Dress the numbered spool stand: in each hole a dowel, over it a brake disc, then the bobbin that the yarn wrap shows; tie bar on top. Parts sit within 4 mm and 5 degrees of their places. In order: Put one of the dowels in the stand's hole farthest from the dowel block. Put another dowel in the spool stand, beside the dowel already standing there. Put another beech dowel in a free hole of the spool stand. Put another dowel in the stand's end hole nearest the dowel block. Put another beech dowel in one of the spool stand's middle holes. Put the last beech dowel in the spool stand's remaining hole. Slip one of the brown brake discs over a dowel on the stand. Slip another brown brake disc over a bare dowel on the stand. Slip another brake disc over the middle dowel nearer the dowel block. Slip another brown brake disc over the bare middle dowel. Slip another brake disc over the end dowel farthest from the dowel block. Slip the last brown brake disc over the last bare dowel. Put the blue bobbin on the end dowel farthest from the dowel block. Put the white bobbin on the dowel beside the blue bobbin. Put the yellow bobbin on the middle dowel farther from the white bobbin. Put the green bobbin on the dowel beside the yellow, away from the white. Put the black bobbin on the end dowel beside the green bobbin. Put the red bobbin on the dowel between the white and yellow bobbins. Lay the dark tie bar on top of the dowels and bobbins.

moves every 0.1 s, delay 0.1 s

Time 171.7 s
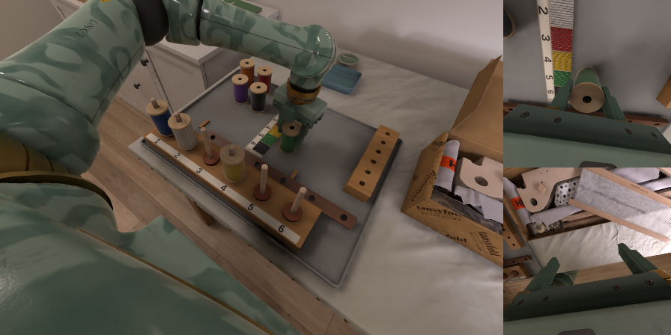C558 R646540245500600500579500439110e573484241 L528602340500600500573500432051e457532342 E536557

L495469491
L492462482
L489461472
L486462466500499500500
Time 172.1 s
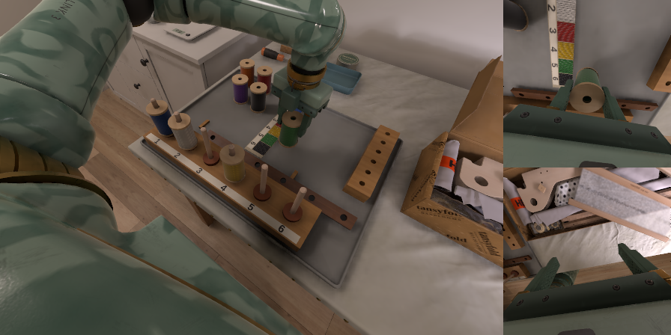C558 R646540245500600500579500439110e573484241 L525587333501600500573500432051e454523341 E536557

L484462462
L484462461500500501500
L484462461
L485467465
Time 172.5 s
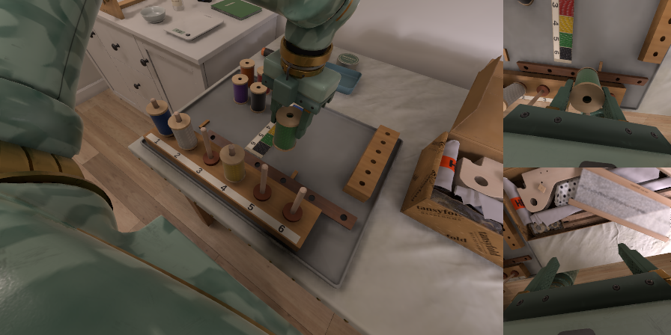C558 R646540245500600500579500439110e573484241 L518571317501600501574500432051e449510338 E536557

L487474470
L490482477
L494490485
L497495492
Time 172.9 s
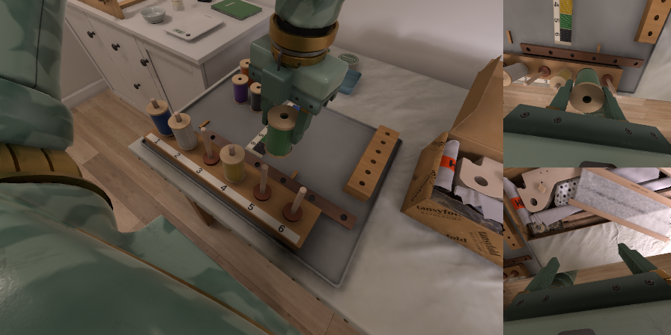C557 R646540245500600500579500439110e573484241 L514563307500600500574500432051e447503335 E536557

hold
hold
hold
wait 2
L496501494
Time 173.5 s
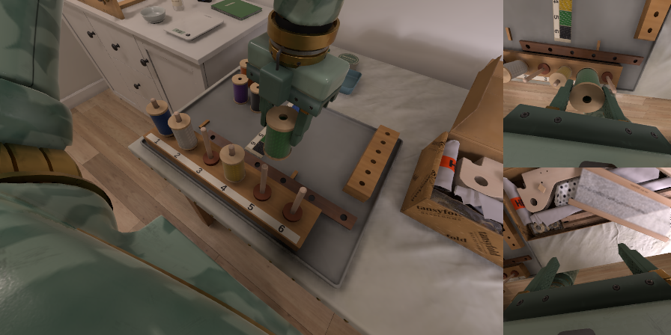C558 R646540245500600500579500439110e573484241 L514563306500600500574500432051e447502335 E536557

L491501489
L488502485
L487503484
L491506489
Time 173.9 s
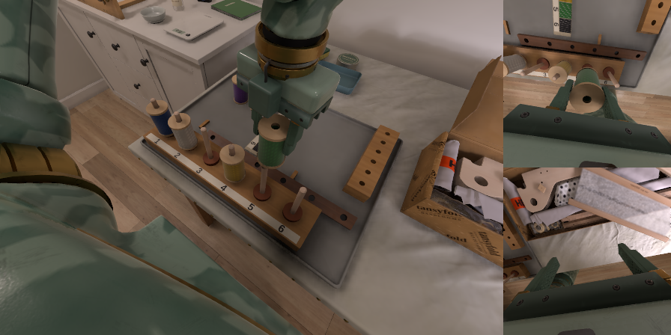C558 R646540245500600500579500439110e573484241 L509564300500600500574500432051e446502334 E536557

L495509494
L498509497
L499507499
hold
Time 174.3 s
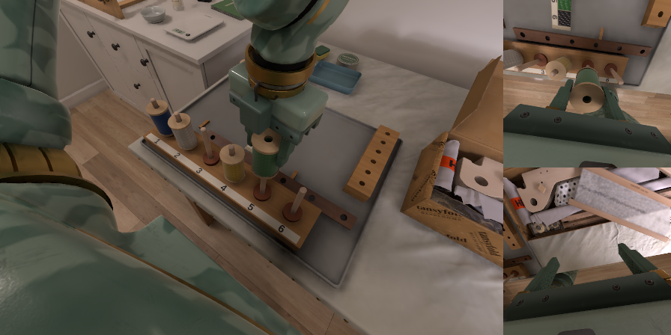C558 R646540245500600500579500439110e573484241 L508568299500600500574500432051e446503335 E536557

L499501499
hold
hold
L500504500
L500511500
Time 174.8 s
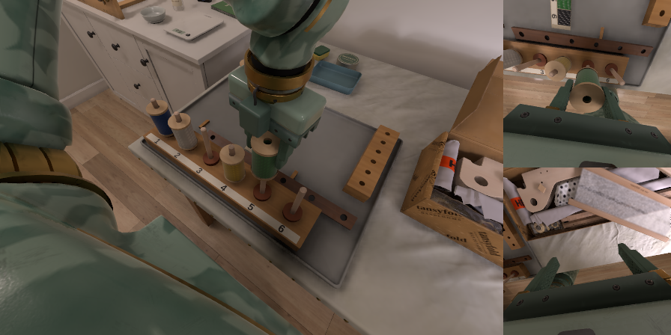C558 R646540245500600500579500439110e573484241 L508568299500600500574500432051e446504335 E536557

L500520499
L500527499
L499530499
L499531499500500499500
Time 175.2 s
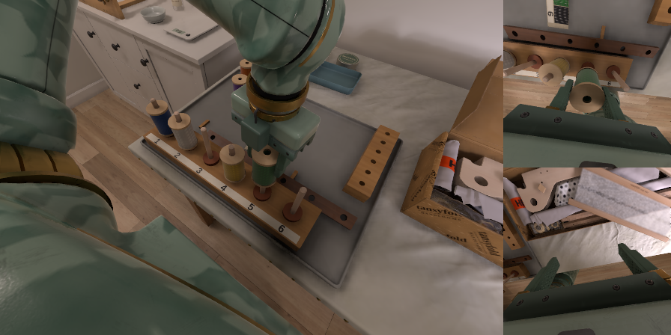C558 R646540245500600500579500439110e573484241 L508578299500600500574500432051e449510338 E536557

L499529499
L499524499
L500517499
L500511499500500500511
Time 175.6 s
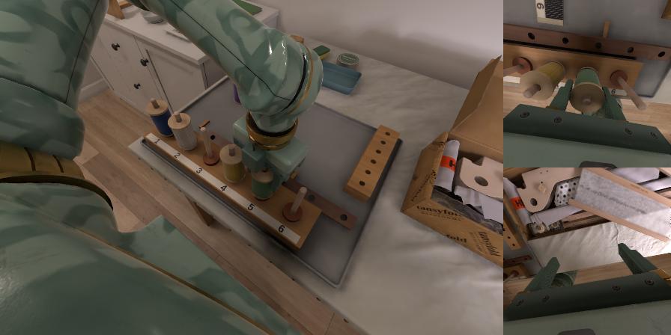C558 R646540245500600500579500439110e573484241 L508590299500600500574500432051e452517340 E536557

hold
hold
hold
hold
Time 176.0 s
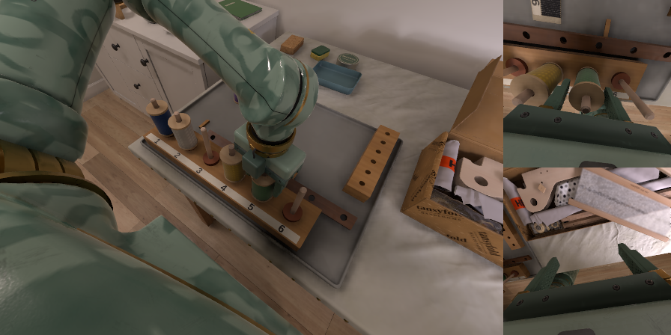C558 R646540245500600500579500439110e573484241 L508592299500600500574500432062e452518340 E536557

L500494500
L500486500
L499474501
L499466503
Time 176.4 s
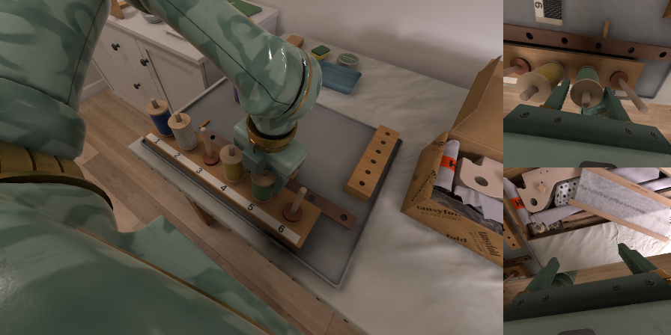C558 R646540245500600500579500439110e573484241 L508586299500600500574500432062e450514339 E536557

L500469512500502500500
L500478524500504500503
L500491538500506500500
L499501548500508501500
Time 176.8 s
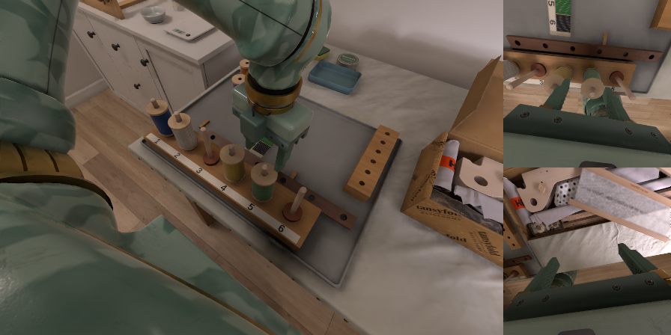C557 R646540245500600500579500439110e573484241 L508577309501600500570499428065e442512338 E536557

L498507552500509501500
L499508554500509500500
L499508555500509500500
L499508555501510500500
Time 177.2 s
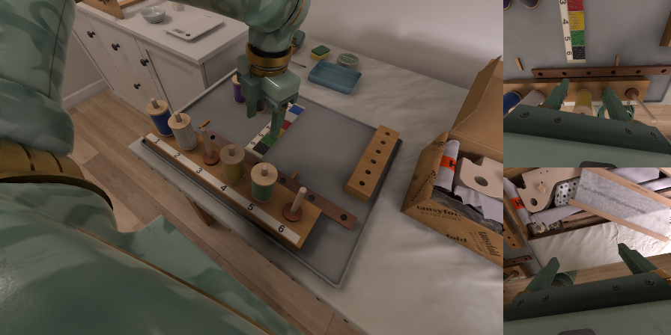C558 R646540245500600500579500439110e573484241 L508580333500600499559499420065e436520340 E536557

L499509555501510500500
L500508555501509500500
L500508555501509500500
L499508555501509500500
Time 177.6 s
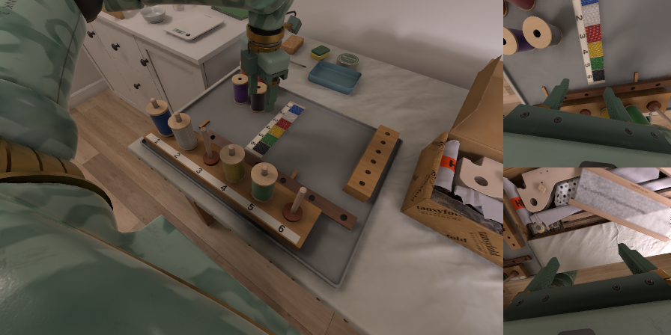C558 R646540245500600500579500439110e573484241 L508583357500600499547499412065e437526341 E536557

L499509553501509500500
L500509550501509500500
L500511542501507500500
L500512531501505500500
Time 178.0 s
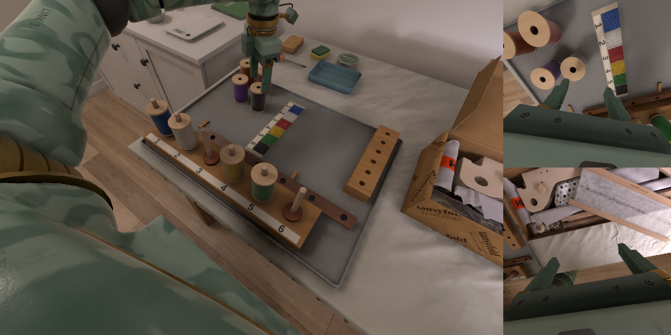C558 R646540245500600500579500439110e573484241 L508587378500600499536499407065e445531342 E536557

L500511517
L501508507501501500500
L501504502
hold
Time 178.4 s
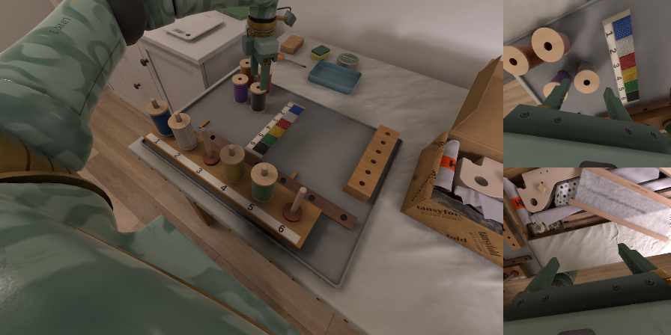C558 R646540245500600500579500439110e573484241 L508591383500600499534499406065e448533343 E536557

L500500500501500500500
hold
hold
L500503499
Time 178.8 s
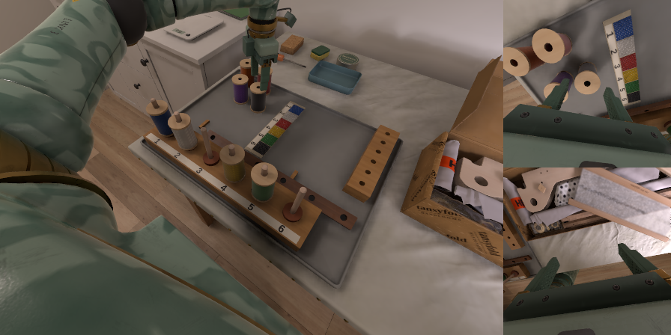C558 R646540245500600500579500439110e573484241 L508591383500600500534500406065e448533343 E536557

L500507499
L499514499
L499520499
L500522499
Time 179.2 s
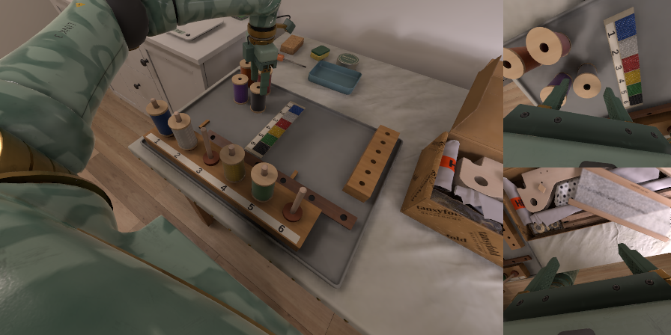C558 R646540245500600500579500439110e573484241 L508597383500600500534500406065e448536343 E536557

L500519500
L500514500
L499508500
hold
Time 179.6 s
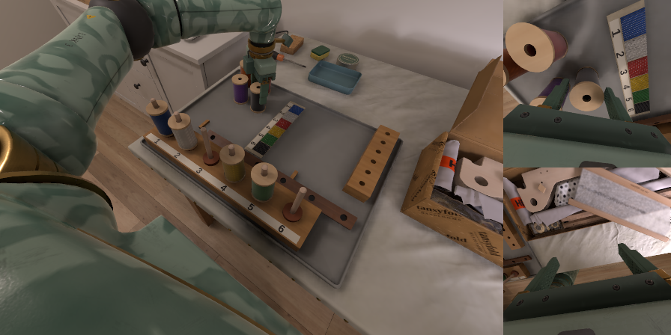C558 R646540245500600500579500439110e573484241 L508604383500600500534500406065e448540343 E536557

L500500499
hold
L500499500500500500460
L499499500500500500460
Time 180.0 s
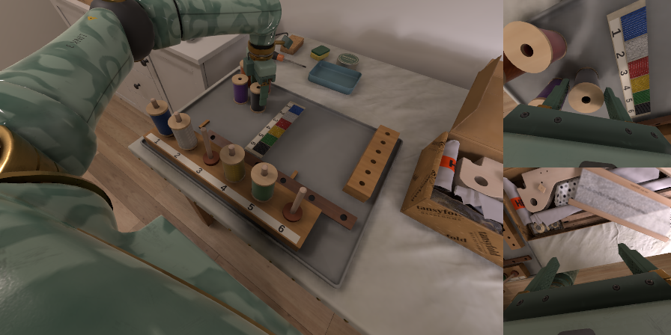C558 R646540245500600500579500439110e573484241 L508604383500600500534500406063e448540343 E536557

L499499499500500500460
L500499499500500500490
L500496500500500500490
L500491500500500500490
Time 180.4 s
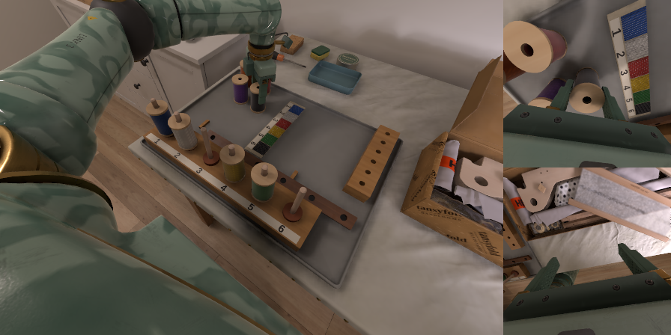C558 R646540245500600500579500439110e573484241 L508604383500600500534500406050e448540343 E536557

L500483496
L502476489
L505473480
L508475468500501500500
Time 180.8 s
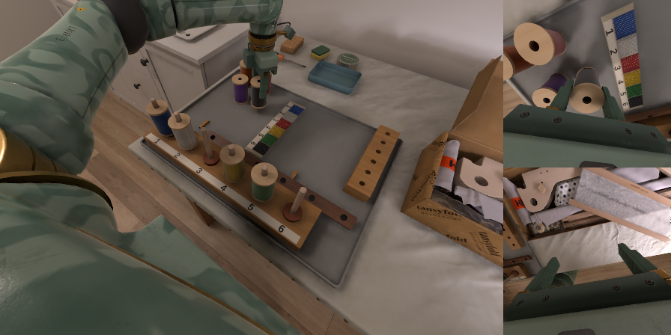C558 R646540245500600500579500439110e573484241 L509594378500600500534500406050e446535343 E536557

L510478459
L511481454
L512482452
L513482452
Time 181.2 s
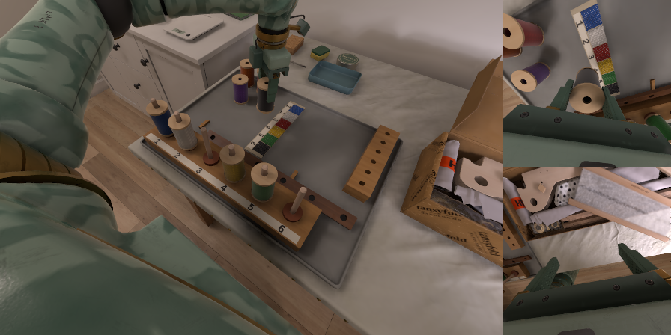C558 R646540245500600500579500439110e573484241 L514586360500600501533501406050e443529342 E536557

L513482451499501500500
L512482451
L512482452
L513482452500500500500
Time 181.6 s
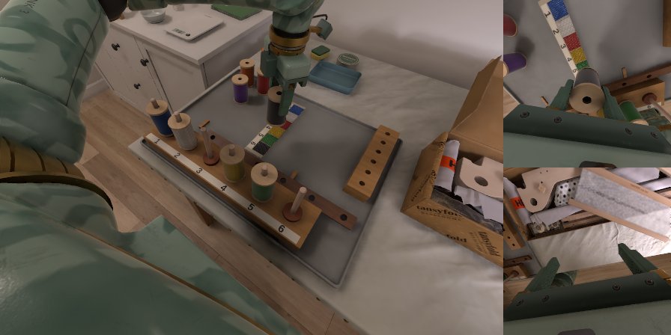C558 R646540245500600500579500439110e573484241 L519578339500600500532500405050e446522341 E536557

L513482451
L513482451500501500500
L513482451
L513482451
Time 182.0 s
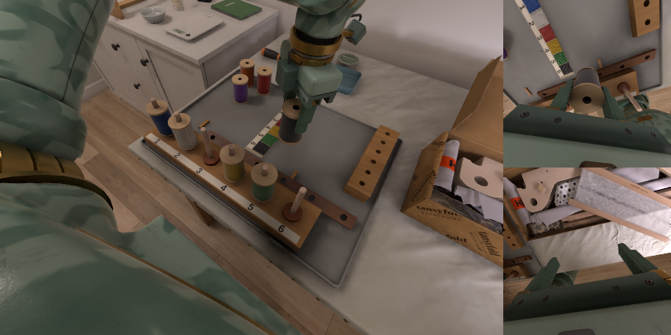C558 R646540245500600500579500439110e573484241 L524571318500600501531501405050e455513339 E536557

L513482452
L513482453
L511485457
L510490463
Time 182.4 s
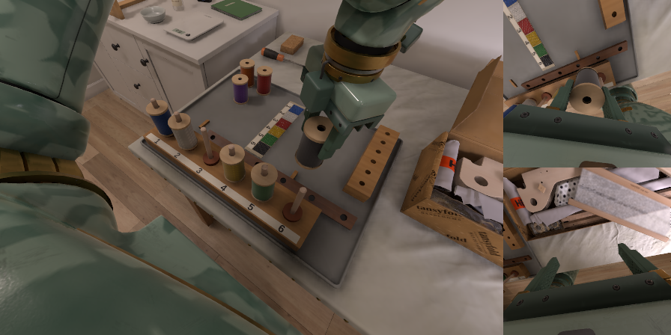C558 R646540245500600500579500439110e573484241 L529564297500600501531501405050e467503333 E536557

L507495474500501500500
L504498484
L502499492
hold
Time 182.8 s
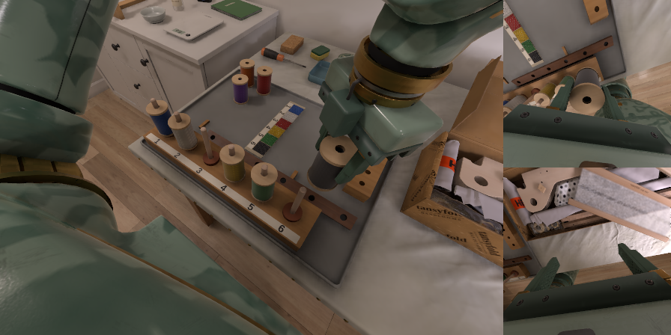C558 R646540245500600500579500439110e573484241 L531562289500600501530501405050e472500329 E536557

L500500499
hold
hold
hold
L493500497
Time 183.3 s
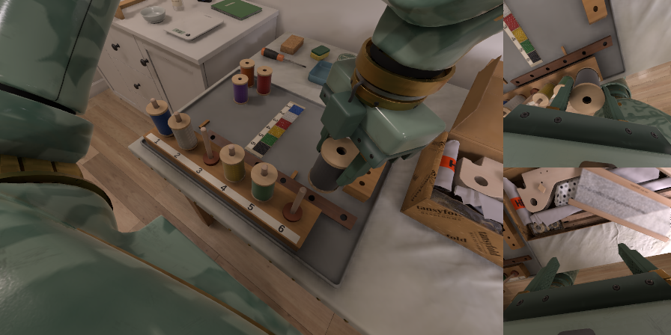C558 R646540245500600500579500439110e573484241 L531563289500600500530500405050e472501329 E536557

L487501495
L483502494
L482504493
L487507495
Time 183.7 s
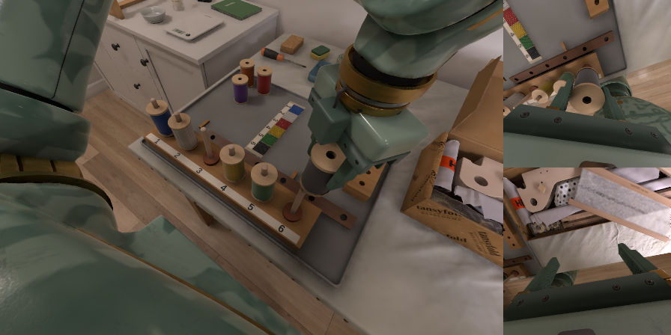C558 R646540245500600500579500439110e573484241 L526564287500600501530501405050e468500331 E536557

L494509497499500500500
L498509499
L500508499
L500504499
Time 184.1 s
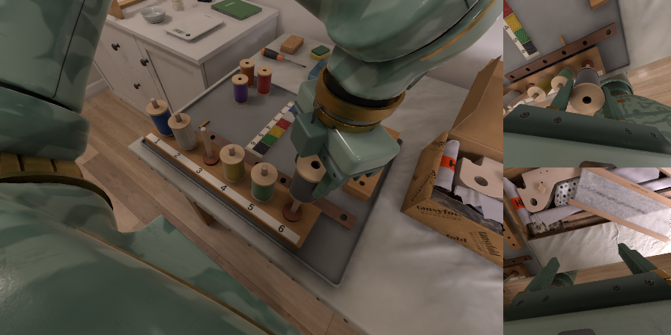C558 R646540245500600500579500439110e573484241 L523568286500600500530500405050e468502332 E536557

hold
hold
L499504500
L500511500
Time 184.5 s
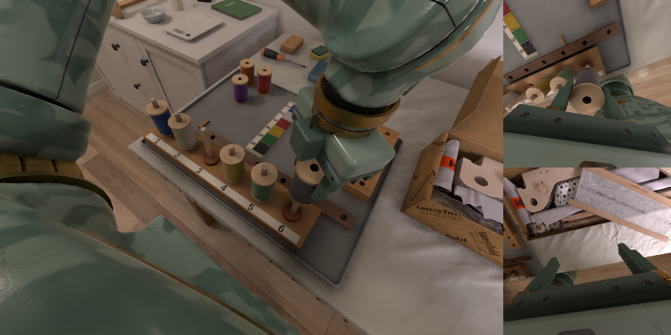C558 R646540245500600500579500439110e573484241 L524568286500600500530500405050e469503332 E536557

L500520499
L499527499
L499531499
L499531499
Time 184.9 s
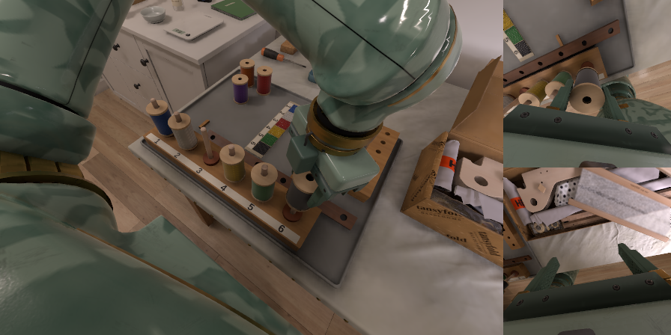C558 R646540245500600500579500439110e573484241 L524579286500600500530500405050e472510334 E536557

L499528499
L499524499
L500518499
L500511499500500499512
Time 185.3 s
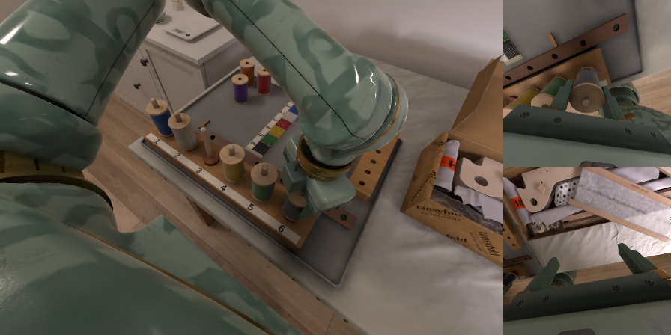C558 R646540245500600500579500439110e573484241 L523591286500600500530500405050e475517335 E536557

L500505500
hold
hold
L500498499
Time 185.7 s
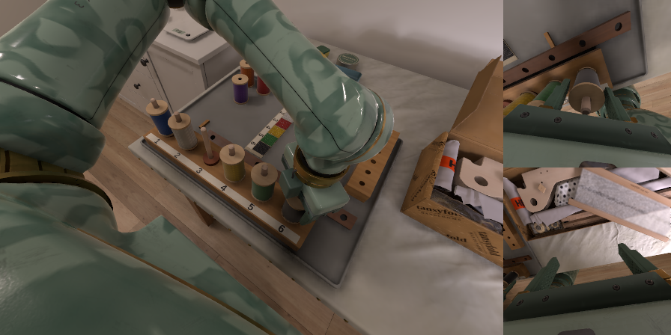C558 R646540245500600500579500439110e573484241 L524593286500600500530500405062e474518336 E536557

L500494499
L499487500
L499476500
L500467501
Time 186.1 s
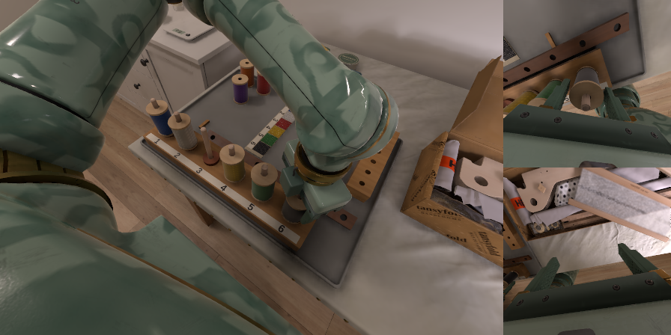C558 R646540245500600500579500439110e573484241 L523589286500600500530500405062e473514335 E536557

L500466505501498500500
L499470512501496500500
L497481525500492500500e477495504
L496492537500487499500
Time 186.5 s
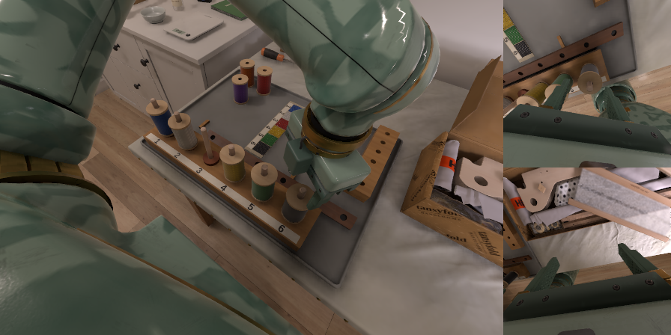C557 R646541245500600500579500439110e573484241 L523575290501600501534500406062e466507335 E536557

L495501545501484498500
L495504550502483498503
L495506551502483498500
L495506552503482498500
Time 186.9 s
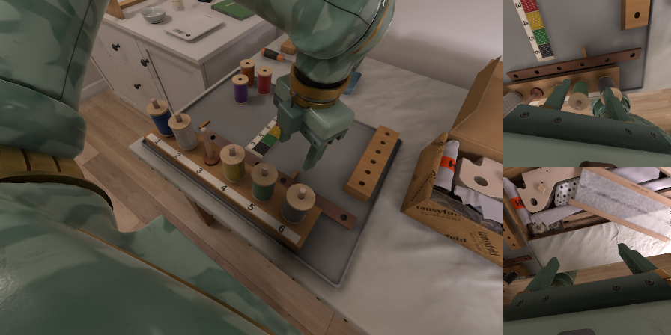C558 R646541245500600500579500439110e573484241 L522576311503600502556500417065e453511338 E536557

L495506551503482498500
L495506552503483498500
L494507552503483498500
L495506552503482498500
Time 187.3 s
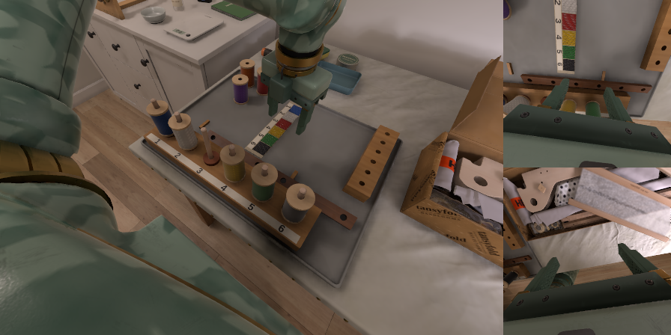C558 R646541245500600500579500439110e573484241 L520579334505600506575500434065e445515340 E536557

L495506552503482498500
L495506552503483499500
L495506553503483499500
L495506551503483499500
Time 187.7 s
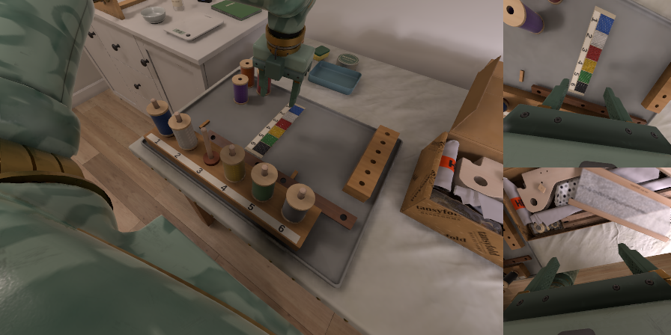C558 R646541245500600500579500439110e573484241 L518582357505599510590500457065e444519341 E536557

L495506552504482499500
L496506552504482499500
L496505552504483499500
L495505551504483500500
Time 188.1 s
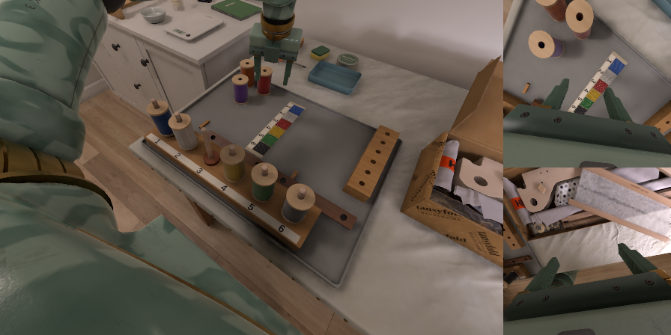C558 R646541245500600500579500439110e573484241 L516585380503599515598500482065e450523341 E536557

L496506549504483500500
L497507546504485500500
L498508538503488500500
L499509527503491500500
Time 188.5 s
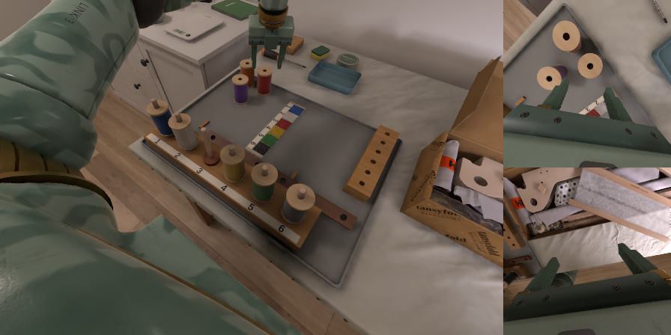C558 R646541245500600500579500439110e573484241 L513588401499598518600500506065e464529341 E536557

L500508514503495500500
L501506505502498500500
L501503501
L501501500
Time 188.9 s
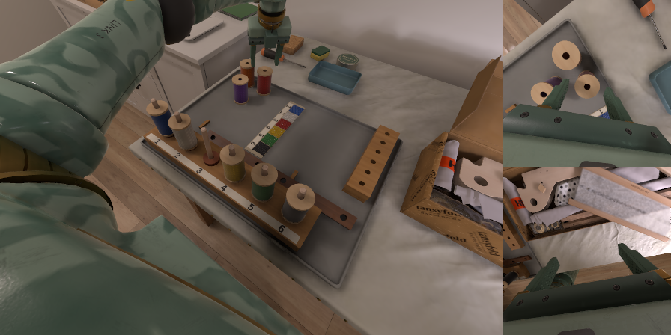C558 R646541245500600500579500439110e573484241 L513591407497598520599500513065e468532340 E536557

hold
hold
hold
L500505500
L500512500
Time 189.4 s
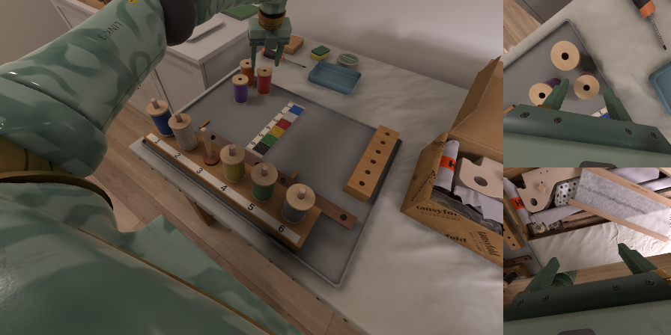C558 R646541245500600500579500439110e573484241 L513592407497598521599500513065e469533340 E536557

L501521501
L501526501
L500522500
L499514499
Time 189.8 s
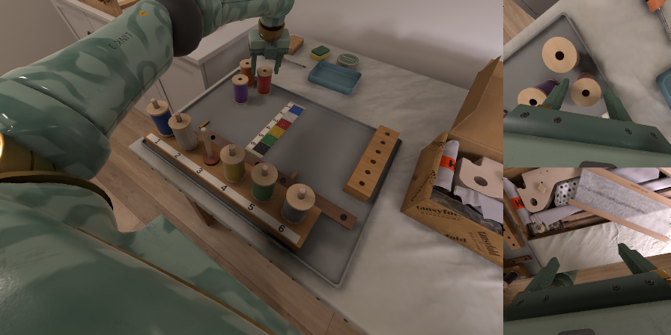C558 R646541245500600500579500439110e573484241 L513602407497598520599500513065e471539339 E536557

L500506499
hold
hold
L500499499500500500460
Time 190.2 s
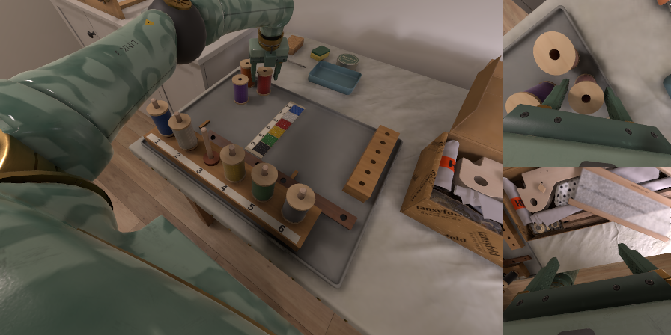C558 R646541245500600500579500439110e573484241 L513604407497598521599500513065e471540339 E536557

L499499499500500500460
L499499500500500499460
L500499500500500500490
L500498499500500500490
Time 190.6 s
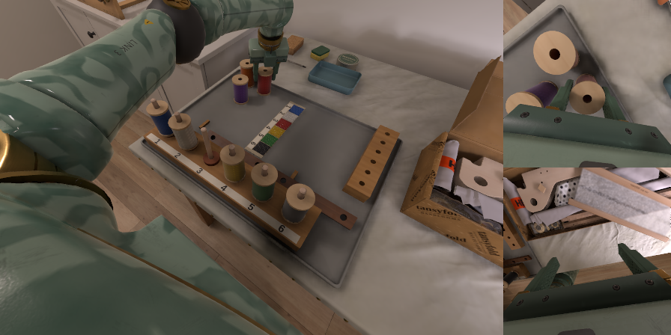C558 R646541245500600500579500439110e573484241 L513604407498598521599500513051e471540339 E536557

L500493499500500500490
L499486499
L499478494500503500500
L498474489500507500500e477477505
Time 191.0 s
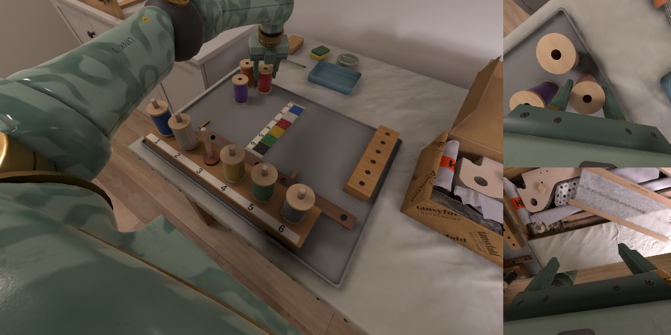C558 R646541245500600500579500439110e573484241 L514600407498598521599500513051e468536340 E536557

L497476481500512500500
L497482473499515500500
L497485468499518500500
L497487466499519500500
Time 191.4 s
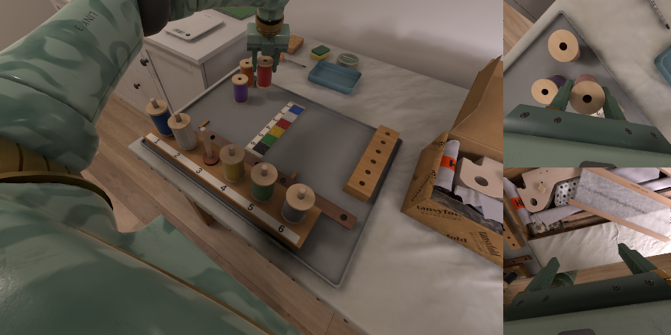C558 R646540245500600500579500439110e573484241 L513591398502598521600500494051e453527342 E536557

L497488466499520500500
L497488467499520500500
L497488467499519500500
L497488466499519500500
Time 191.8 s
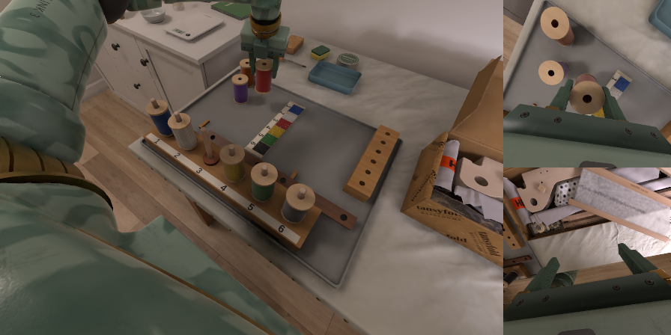C558 R646540245500600500579500439110e573484241 L511585383508598520594500465051e441524341 E536557

L497488466499520500500
L497488467499520500500
L495488468499519501500
L494488468499520501500
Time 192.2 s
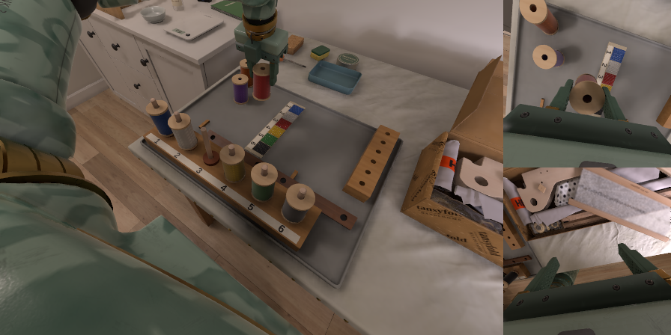C558 R646540245500600500579500439110e573484241 L510581369513598517580500440051e432523340 E536557

L492487468499520500500
L490487468499520500500
L488488469499520500500
L486488471499520500500e481497493
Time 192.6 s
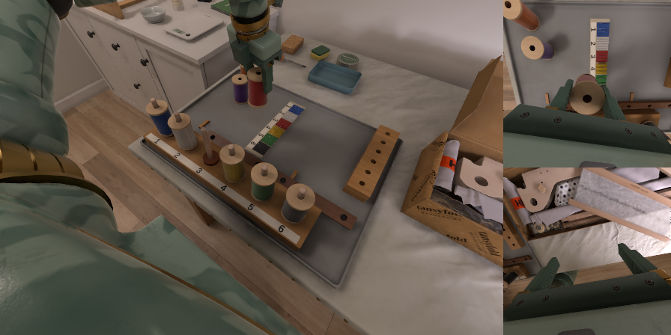C558 R646540245500600500579500439110e573484241 L506575356517598513559500419051e424523337 E536557

L484488471499519501500
L484487471499519501500
L484487472499520500500
L483488472499520500500
